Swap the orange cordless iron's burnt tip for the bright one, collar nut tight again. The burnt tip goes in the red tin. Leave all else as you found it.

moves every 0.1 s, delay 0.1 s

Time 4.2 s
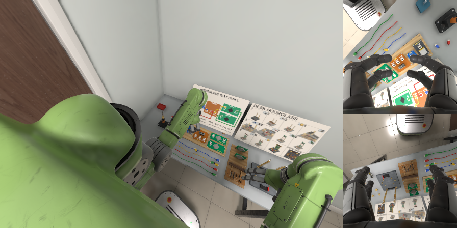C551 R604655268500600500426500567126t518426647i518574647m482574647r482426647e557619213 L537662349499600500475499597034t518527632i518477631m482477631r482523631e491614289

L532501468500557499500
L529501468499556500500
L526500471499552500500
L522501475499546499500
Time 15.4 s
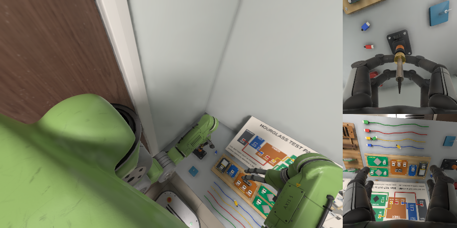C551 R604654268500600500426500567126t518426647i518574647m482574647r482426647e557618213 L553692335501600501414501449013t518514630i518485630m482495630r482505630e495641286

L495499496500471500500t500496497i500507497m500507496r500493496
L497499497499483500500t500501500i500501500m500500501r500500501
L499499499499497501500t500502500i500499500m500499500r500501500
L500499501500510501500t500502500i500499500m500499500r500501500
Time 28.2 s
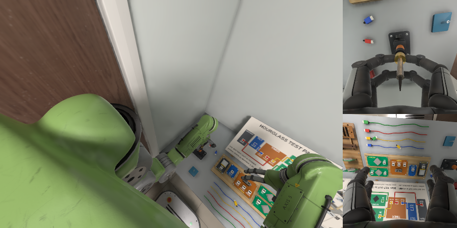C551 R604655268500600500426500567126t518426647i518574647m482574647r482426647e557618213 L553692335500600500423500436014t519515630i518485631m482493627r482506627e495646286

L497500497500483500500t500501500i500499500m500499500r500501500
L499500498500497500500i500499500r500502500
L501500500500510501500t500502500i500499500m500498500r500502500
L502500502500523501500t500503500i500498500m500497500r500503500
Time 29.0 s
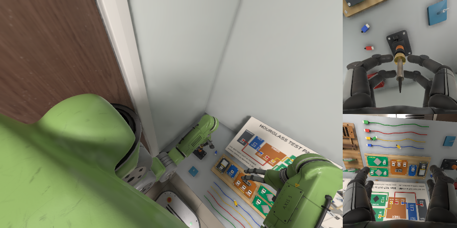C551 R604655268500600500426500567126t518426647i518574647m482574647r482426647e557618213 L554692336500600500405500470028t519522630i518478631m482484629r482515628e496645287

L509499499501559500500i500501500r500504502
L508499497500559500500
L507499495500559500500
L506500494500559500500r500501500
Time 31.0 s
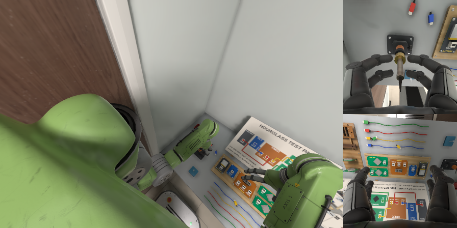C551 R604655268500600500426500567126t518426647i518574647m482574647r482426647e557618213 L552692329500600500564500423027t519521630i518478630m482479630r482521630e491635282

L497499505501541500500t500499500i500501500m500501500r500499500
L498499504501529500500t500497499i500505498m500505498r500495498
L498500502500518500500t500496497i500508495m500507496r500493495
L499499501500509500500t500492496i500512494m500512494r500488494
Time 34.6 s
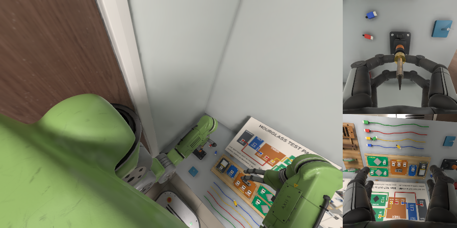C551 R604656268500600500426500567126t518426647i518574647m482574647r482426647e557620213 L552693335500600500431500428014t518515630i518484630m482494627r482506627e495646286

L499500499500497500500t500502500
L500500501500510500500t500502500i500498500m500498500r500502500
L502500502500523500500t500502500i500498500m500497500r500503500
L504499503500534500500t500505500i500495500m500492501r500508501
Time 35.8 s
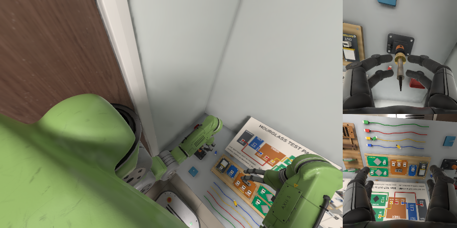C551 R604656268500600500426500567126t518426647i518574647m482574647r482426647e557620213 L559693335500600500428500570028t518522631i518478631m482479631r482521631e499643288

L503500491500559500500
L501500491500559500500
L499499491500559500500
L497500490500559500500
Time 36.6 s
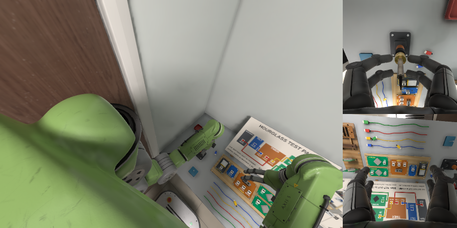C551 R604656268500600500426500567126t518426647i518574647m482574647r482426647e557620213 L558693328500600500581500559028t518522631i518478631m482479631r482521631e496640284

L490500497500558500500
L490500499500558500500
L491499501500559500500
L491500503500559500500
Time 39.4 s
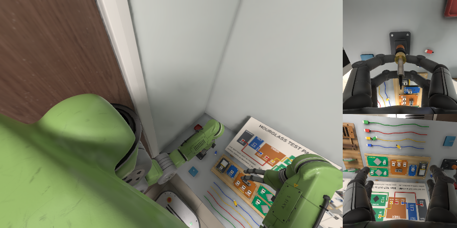C551 R604656268500600500426500567126t518426647i518574647m482574647r482426647e557620213 L559693328500600500569500572014t518516630i518486631m482494627r482506627e496640284

L503499509501440500500
L500498509500440499500
L498498509500439499500m500503498
L496498509500440500500
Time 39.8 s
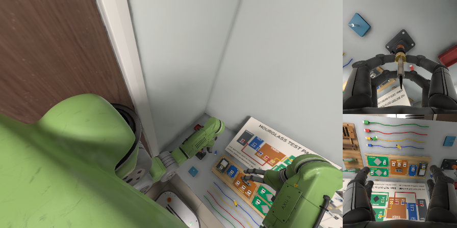C551 R604656268500600500426500567126t518426647i518574647m482574647r482426647e557620213 L560693332500600500488500599014t518516630i518486631m482494627r482507627e498641287

L494498508500440500500
L492498506500439500500
L491499504500439500500
L490500503500440500500
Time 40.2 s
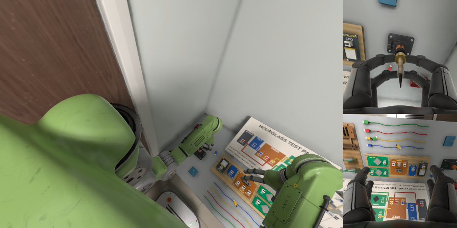C551 R604656268500600500426500567126t518426647i518574647m482574647r482426647e557620213 L558692335500600500415500553014t518516630i518486631m482494627r482506627e498643288

L490500501500440500500
L490499499500440500500
L490499497500441500500
L492499496500449500500
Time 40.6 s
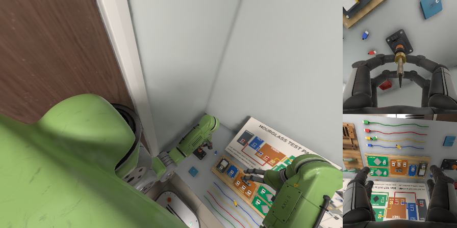C551 R604656268500600500426500567126t518426647i518574647m482574647r482426647e557620213 L554692336500600500405500468014t518516630i518486631m482494627r482506627e496645287

L494499495500459500500
L496499496500471500500
L497500497500482500500
L498499498500491500500
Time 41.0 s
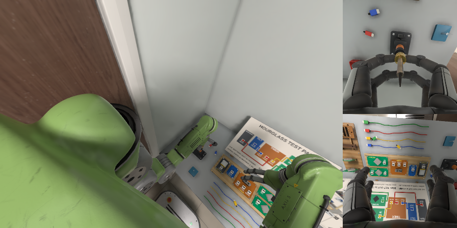C551 R604656268500600500426500567126t518426647i518574647m482574647r482426647e557620213 L552692334500600500436500423014t518516630i518486631m482494627r482506627e495647286

L499499499
hold
hold
hold
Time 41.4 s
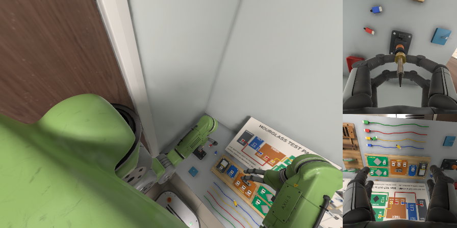C551 R604656268500600500426500567126t518426647i518574647m482574647r482426647e557620213 L552692334500600500440500420014t518516630i518486631m482494627r482506627e494647286

hold
hold
L499500499
L499501499t500495498i500511495r500497499
Lt500498499i500504498m500501499r500499499
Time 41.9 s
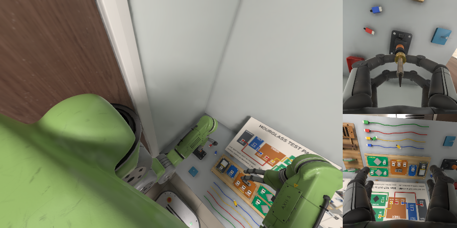C551 R604656268500600500426500567126t518426647i518574647m482574647r482426647e557620213 L552692334500600500440500420014t518516630i518486631m482494627r482506627e494647286

Lt500501500i500499500m500499500r500501500
Lt500501500
Lt500502500i500498500m500498500r500502500
L499496499t500502500i500498500m500497500r500503500
L499492499t500506500i500495500m500492501r500508501
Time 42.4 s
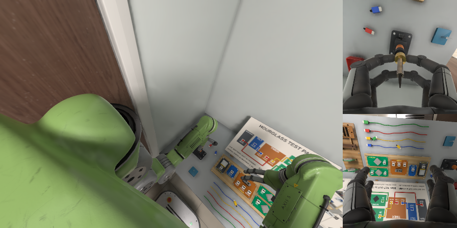C551 R604656268500600500426500567126t518426647i518574647m482574647r482426647e557620213 L552692334500600500440500420019t518518631i518483631m482492627r482508627e494647286

L500488500t500505500i500493499m500489502r500511502
L500487500t500496500i500502500m500496503r500504503
L499489499m500499502r500501502
L499491499i500506500
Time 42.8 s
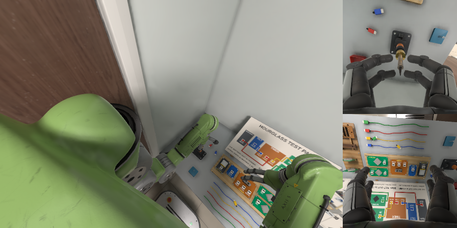C551 R604656268500600500426500567126t518426647i518574647m482574647r482426647e557620213 L552688334500600500440500420024t518520631i518480631m482484630r482516630e495646286

Lm500500501
hold
L499499500
Lr500500501
hold
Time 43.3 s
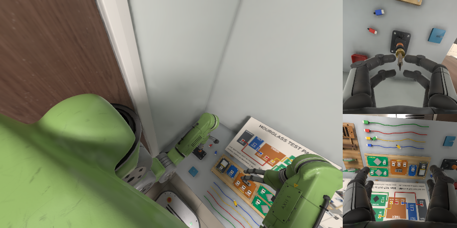C551 R604656268500600500426500567126t518426647i518574647m482574647r482426647e557620213 L552686334500600500440500420015t519516631i518484631m482484631r482515630e495646286

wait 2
Lt500497500i500503500m500503500r500497500
Lt500495500i500505500m500505500r500495500
Li500505500m500505500r500495500
Lt500496500i500505500m500505500r500495500
Lt500501500i500503500m500505500r500495500
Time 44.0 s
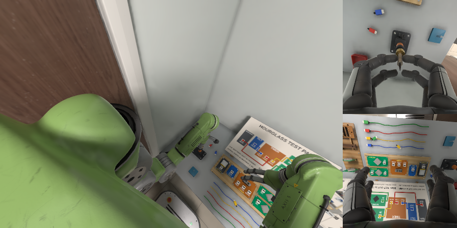C551 R604656268500600500426500567126t518426647i518574647m482574647r482426647e557620213 L552686334500600500440500420007t519511631i518488631m482489631r482511631e495645287

Li500500499m500505500r500495500
Lt500500499i500502499m500503500r500497500
Lt500497499i500505498m500502498r500498498
Lt500496498i500507496m500504496r500496496
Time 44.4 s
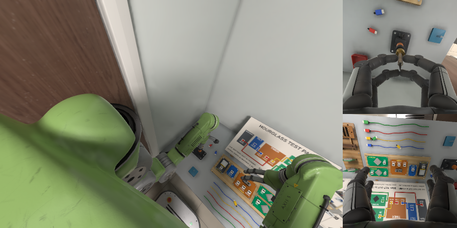C551 R604656268500600500426500567126t518426647i518574647m482574647r482426647e557620213 L552686334500600500440500420007t519512630i518489631m482493631r482507631e495645287

hold
Lt500496498i500507497m500504498r500496498
hold
hold
L499497499
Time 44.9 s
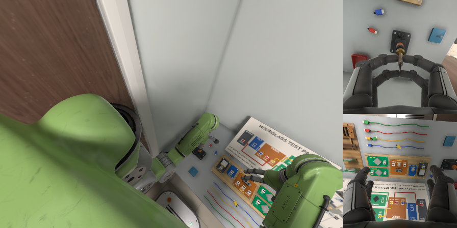C551 R604656268500600500426500567126t518426647i518574647m482574647r482426647e557620213 L552686334500600500440500420004t519511630i518490631m482494630r482506630e495645286

L499495499
L499494500
L499494500
L499490499
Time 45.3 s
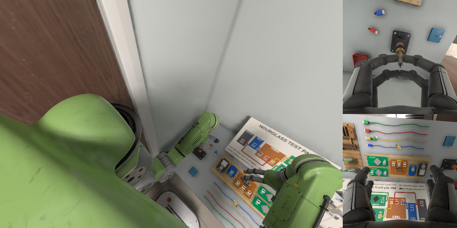C551 R604656268500600500426500567126t518426647i518574647m482574647r482426647e557620213 L552684334500600500440500420004t519511630i518490631m482494630r482506630e495645287

L500484499
L500480499
L499479499
L499479499
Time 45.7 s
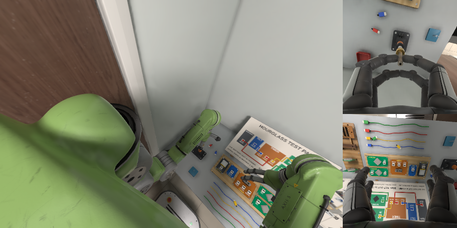C551 R604656268500600500426500567126t518426647i518574647m482574647r482426647e557620213 L552678334500600501440500420004t519511630i518490631m482494630r482506630e496643287

L499479500
L499482500
L499486499
L500492499
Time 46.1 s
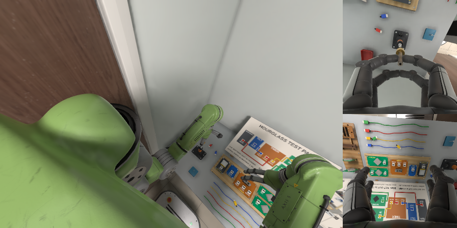C551 R604656268500600500426500567126t518426647i518574647m482574647r482426647e557620213 L552670334500600500440500420004t519511630i518490631m482494630r482506630e497636288

hold
hold
hold
hold
hold
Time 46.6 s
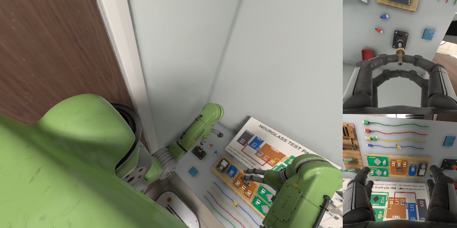C551 R604656268500600500426500567126t518426647i518574647m482574647r482426647e557620213 L552669334500600500440500420004t519511630i518490631m482494630r482506630e497634288

hold
L499493499t500495498i500509495m500506497r500494497
L497488499500501500500t500494497m500507496r500493496
L488487497500509500500i500510494
L478492494500519500500
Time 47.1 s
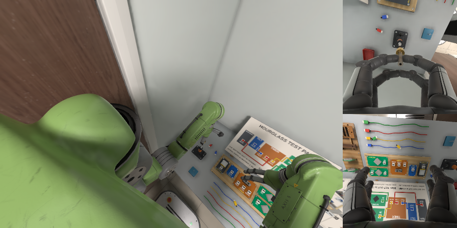C551 R604656268500600500426500567126t518426647i518574647m482574647r482426647e557620213 L551666334500600500438500422004t519510631i518491631m482494630r482506630e497632288

L468508492500530500500
L462526490500536500500
L466541491500533500500
L476550493500528500500
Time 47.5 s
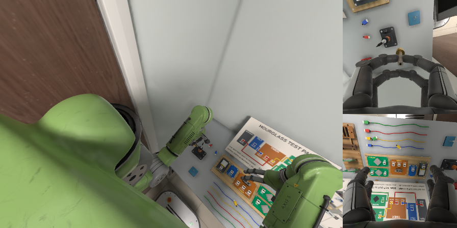C551 R604656268500600500426500567126t518426647i518574647m482574647r482426647e557620213 L538672331501600500410501456004t519510631i518491631m482494630r482506630e487633281

L484555495500524500500
L487556496500520500500
L489550496501516500500
L490541496501513500500
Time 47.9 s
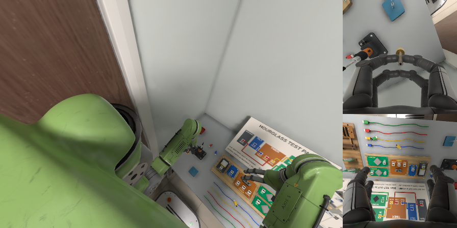C551 R604656268500600500426500567126t518426647i518574647m482574647r482426647e557620213 L531695329501600499401501488004t519510631i518491631m482494630r482506630e479643274

L493530496501509499500
L496521498500504499500
L499515499
L500512499
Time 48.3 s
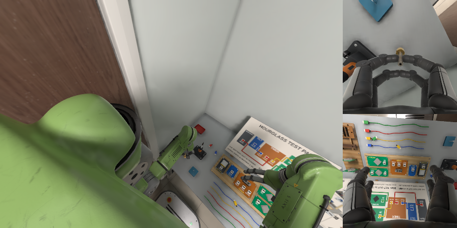C551 R604656268500600500426500567126t518426647i518574647m482574647r482426647e558620214 L529707328501600500400501499004t519510631i518491631m482494630r482506630e477646271

L500508499501500500500
L499506499
L499504499
L499504499t500495497i500507496m500505497r500495497
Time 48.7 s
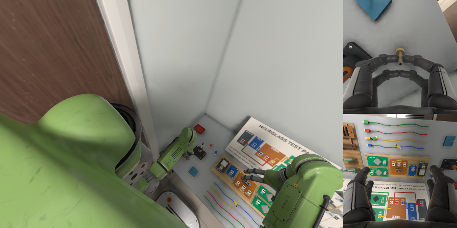C551 R604656268500600500426500567126t518426647i518574647m482574647r482426647e557620213 L529711328501600500400501499004t519510631i518491631m482494630r482506630e476647271

Lt500498499i500503499m500502499r500498499
L499501500t500501500i500499500m500499500r500501500
Lt500502500i500499500
Lt500502500i500498500m500498500r500502500
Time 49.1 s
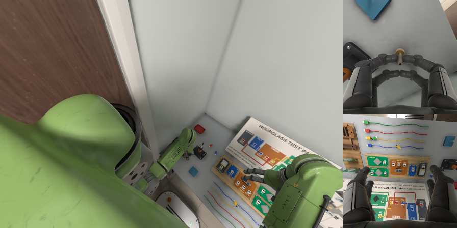C551 R604656268500600500426500567126t518426647i518574647m482574647r482426647e557620213 L529712328501600500400501499006t519511631i518489631m482493630r482507630e477647271

Lt500503500i500498500m500498500r500502500
Lt500505500i500494500m500493500r500507500
Lt500505499i500494499m500491500r500509500
Lt500503500
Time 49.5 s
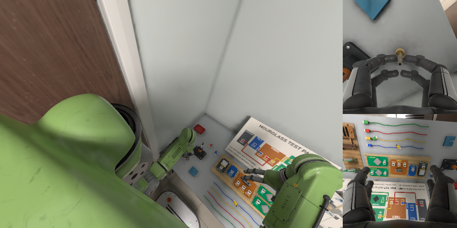C551 R604656268500600500426500567126t518426647i518574647m482574647r482426647e557620213 L529712328501600500400501499014t519516631i518486631m482489630r482511630e477647271

Lm500495501
Lr500502501
L500498499
L500493499
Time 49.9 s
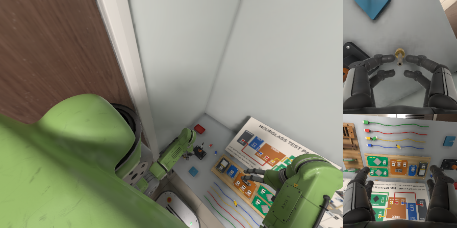C551 R604656268500600500426500567126t518426647i518574647m482574647r482426647e557620213 L529712328501600500400501499019t519518631i518482630m482483631r482517630e477647271

L499487499
L499479499
L500471500
L502461500500503500500
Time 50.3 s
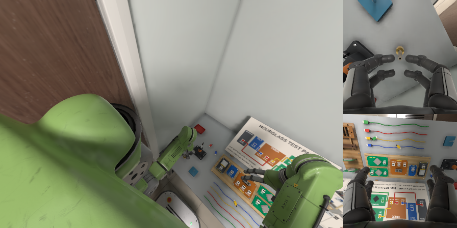C551 R604656268500600500426500567126t518426647i518574647m482574647r482426647e557620213 L529705328501600501400501499019t519518631i518482630m482483631r482517631e476647271

L506454501499507501500
L514450502499516501500
L523448504500525501500
L531450506500533501500
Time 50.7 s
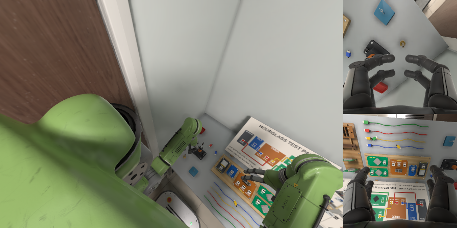C551 R604656268500600500426500567126t518426647i518574647m482574647r482426647e558620214 L532689329501600500401501511019t519518631i518482630m482483631r482517631e480642274

L538456508500536501500t500498500i500502500m500501500r500499500
L544470508500537501500t500497499i500503499m500503499r500496499
L546486508500535500500t500499500i500502500m500501500r500499500
L538500507500527500500m500501500
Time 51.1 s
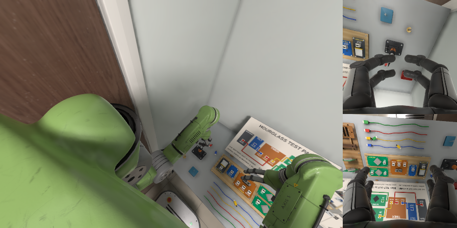C551 R604656268500600500426500567126t518426647i518574647m482574647r482426647e557620214 L550670333499600500422499563016t519516630i518484630m482484630r482515631e492631284

L525509504500518499500
L511513501500509499500
L502513500
hold
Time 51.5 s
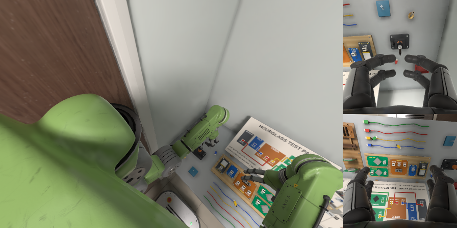C551 R604656268500600500426500567126t518426647i518574647m482574647r482426647e557620213 L559674334499600500438500579016t519516631i518484630m482484631r482516631e500630289

L498503499
L499501499
hold
hold
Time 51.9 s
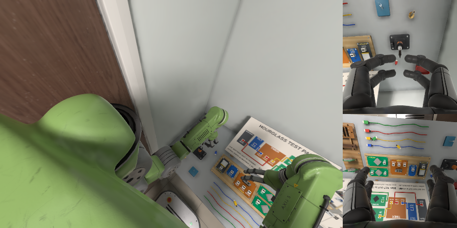C551 R604656268500600500426500567126t518426647i518574647m482574647r482426647e557620213 L559676334500600500438500579016t519516631i518484630m482484631r482516631e500631289

hold
hold
L499504500
L500510500
L500514500
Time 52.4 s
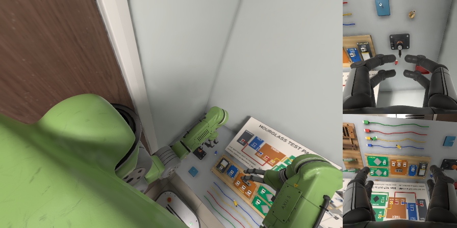C551 R604656268500600500426500567126t518426647i518574647m482574647r482426647e557620213 L559676334500600500438500579016t519516631i518484630m482484631r482516631e500631288

L500514500
L500511499
L499507499
L499503499
